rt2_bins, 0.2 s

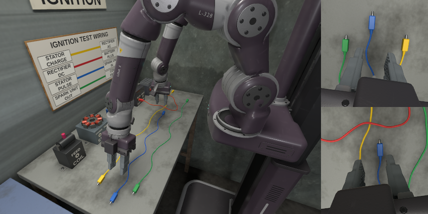R 410 -102 89, 5 -25 -97, -98 -19 0, 36. L 378 350 89, 1 24 -97, 100 -4 0, 36. Base. Camera 120 619 535, 32 -79 -53, -92 -39 1

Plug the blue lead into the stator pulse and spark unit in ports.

0 125 135 128 126 128 116 158 123 144 128 128 129 141 158 128 128 128
